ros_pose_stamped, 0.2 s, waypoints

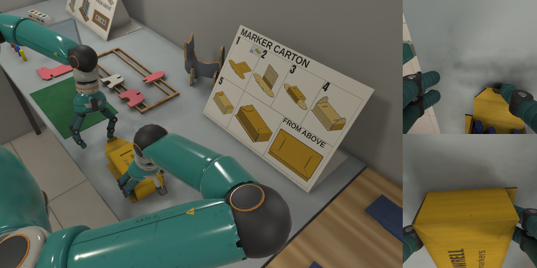R 389 -50 26, 2 37 -93, -99 11 2, 80, tips 0 -52 145, 12 46 147, -12 46 146. L 375 167 36, -21 -19 -96, 97 -14 -19, 66, tips 0 42 145, 12 -40 147, -12 -41 147. Base. Camera 158 -535 712, 47 52 -71, 74 -68 -1
right_pose: {position: {x: 0.3894, y: -0.0501, z: 0.0263}, orientation: {x: -0.655, y: 0.732, z: 0.132, w: 0.134}}
right_gripper: {position: 0.0801}
right_thumb: {thumb_x: 0.0000, thumb_y: -0.0516, thumb_z: 0.1453}
right_index: {index_x: 0.0115, index_y: 0.0455, index_z: 0.1465}
right_middle: {middle_x: -0.0115, middle_y: 0.0456, middle_z: 0.1463}
left_pose: {position: {x: 0.3745, y: 0.1668, z: 0.0362}, orientation: {x: 0.739, y: 0.657, z: -0.145, w: 0.002}}
left_gripper: {position: 0.0657}
left_thumb: {thumb_x: 0.0000, thumb_y: 0.0423, thumb_z: 0.1453}
left_index: {index_x: 0.0115, index_y: -0.0405, index_z: 0.1468}
left_middle: {middle_x: -0.0115, middle_y: -0.0407, middle_z: 0.1468}
base: {forward: 0.0000, left: 0.0000, turn_left: 0.000}

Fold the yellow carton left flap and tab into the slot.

right_pose: {position: {x: 0.3893, y: -0.0496, z: 0.0244}, orientation: {x: -0.655, y: 0.732, z: 0.132, w: 0.135}}
right_gripper: {position: 0.0652}
right_thumb: {thumb_x: 0.0000, thumb_y: -0.0338, thumb_z: 0.1452}
right_index: {index_x: 0.0115, index_y: 0.0295, index_z: 0.1455}
right_middle: {middle_x: -0.0115, middle_y: 0.0316, middle_z: 0.1455}
left_pose: {position: {x: 0.3740, y: 0.1607, z: 0.0342}, orientation: {x: 0.742, y: 0.656, z: -0.137, w: -0.008}}
left_gripper: {position: 0.0661}
left_thumb: {thumb_x: 0.0000, thumb_y: 0.0419, thumb_z: 0.1455}
left_index: {index_x: 0.0115, index_y: -0.0409, index_z: 0.1469}
left_middle: {middle_x: -0.0115, middle_y: -0.0408, middle_z: 0.1468}
